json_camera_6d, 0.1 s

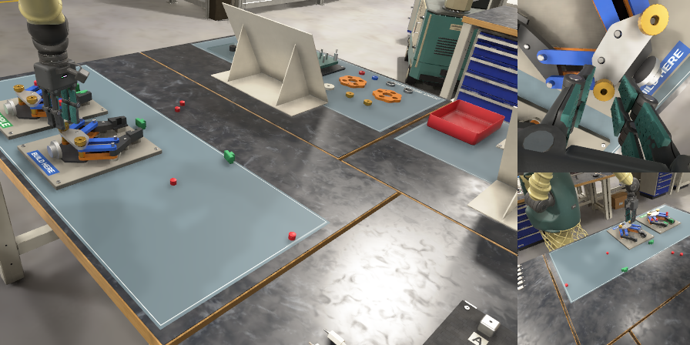R -496 -139 1162, -8 84 54, -50 43 -75, 33. Base. Camera 648, 9 -84 -54
{"arm": {"position": [-0.496, -0.139, 1.162], "rotation": [0.861, 0.331, -0.386, -0.502, 0.431, -0.750], "gripper": 0.033}, "base": [0.000, 0.000, 0.000]}

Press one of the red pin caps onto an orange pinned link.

{"arm": {"position": [-0.464, -0.141, 1.144], "rotation": [0.861, 0.331, -0.386, -0.502, 0.430, -0.750], "gripper": 0.038}, "base": [0.000, 0.000, 0.000]}
